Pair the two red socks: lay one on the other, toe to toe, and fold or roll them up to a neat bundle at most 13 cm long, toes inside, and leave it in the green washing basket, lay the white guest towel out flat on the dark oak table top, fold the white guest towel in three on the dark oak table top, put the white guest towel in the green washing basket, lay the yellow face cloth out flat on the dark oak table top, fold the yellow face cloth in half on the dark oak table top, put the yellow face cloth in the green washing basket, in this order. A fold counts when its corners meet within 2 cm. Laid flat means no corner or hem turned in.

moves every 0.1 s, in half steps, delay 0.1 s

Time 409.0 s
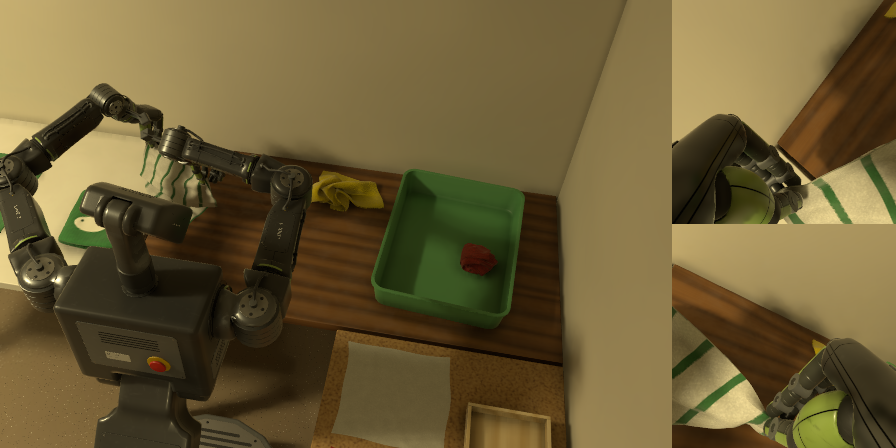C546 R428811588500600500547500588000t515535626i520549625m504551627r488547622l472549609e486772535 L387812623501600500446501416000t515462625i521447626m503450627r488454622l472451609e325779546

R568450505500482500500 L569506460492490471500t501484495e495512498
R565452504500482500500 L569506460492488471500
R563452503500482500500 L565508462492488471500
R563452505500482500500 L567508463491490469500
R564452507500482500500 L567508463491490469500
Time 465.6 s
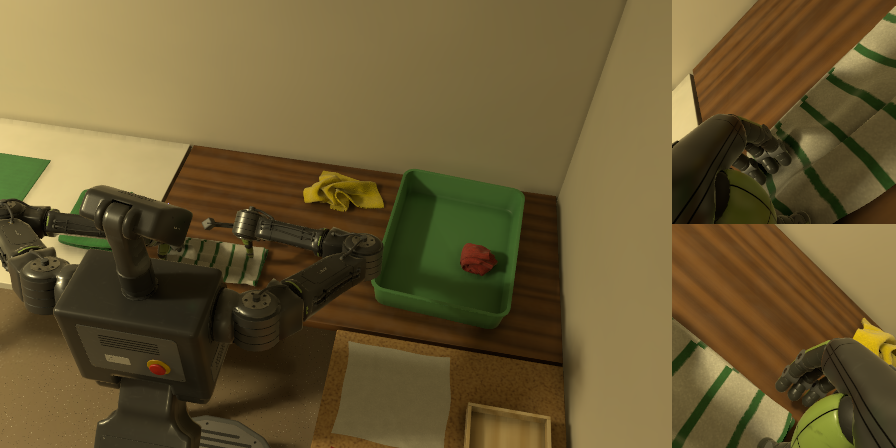C546 R457856569500600500507500600044t515518624i521576625m504576625r488577622l473579609e526801513 L400863565500600500467500405044t515480624i521421625m504420625r487426622l472424609e316803537

L501464504500490500500t501494499i500504500m500503500
L501468508500492500500
L501478515t500500501i500501500r500502500l500503500
L503486520t499500501i500504500m500504500r500503500e505486507
L504492522r500502500
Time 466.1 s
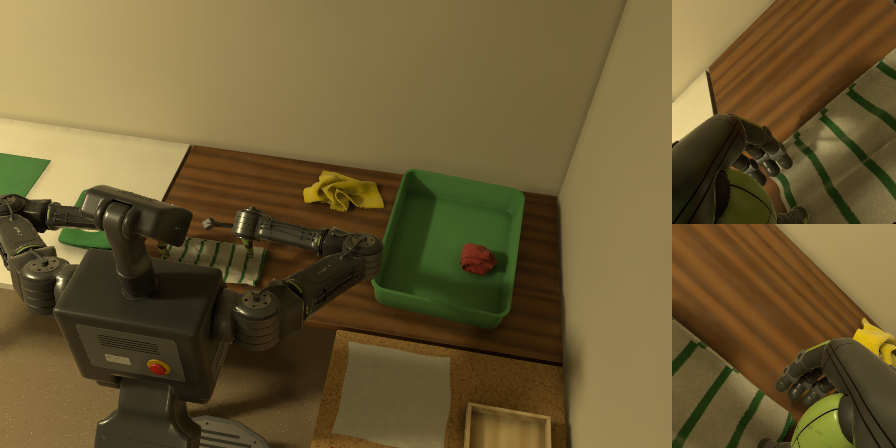C546 R457856569500600500507500600044t515518624i521576625m504576625r488577622l473579609e526801513 L400856567500600500474500403037t516476624i521425625m504424625r487427622l472425609e317801538

L502492523t500499500i500504500m500504500
L502492523t500499499i500499500m500499500
L504492522t501494499i500502500m500501500
L503494514t500499500i500499500m500499500
Lt500496500i500503500m500501500
